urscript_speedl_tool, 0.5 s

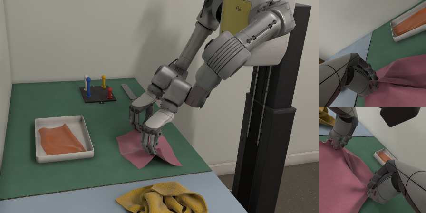R -42 627 1316, -3 100 1, -82 -2 -57, 0, tips 17 41 134, 24 57 134, 7 58 135, -11 53 132. L 4 626 1146, 2 100 -4, 69 2 72, 1, tips 17 -43 133, 25 -59 135, 6 -60 135, -11 -56 132. Base. Camera 1477, 2 37 93, 100 -5 0

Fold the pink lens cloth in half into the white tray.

speedl(in_tool([0.000, 0.000, -0.013, 0.00, 0.00, 0.00]), a=5) # right
rq_move(255) # right
set_thumb([0.000, 0.003, -0.001]) # right
set_index([0.000, -0.004, 0.000]) # right
set_middle([-0.002, -0.004, 0.000]) # right
set_ring([0.000, -0.002, 0.000]) # right
speedl(in_tool([-0.001, 0.000, -0.012, 0.00, 0.00, 0.00]), a=5) # left
rq_move(255) # left
set_thumb([0.000, 0.000, 0.000]) # left
set_index([0.000, 0.000, 0.000]) # left
set_middle([0.000, 0.000, 0.000]) # left
set_ring([0.000, 0.000, 0.000]) # left
set_base([0.000, 0.000, 0.000])
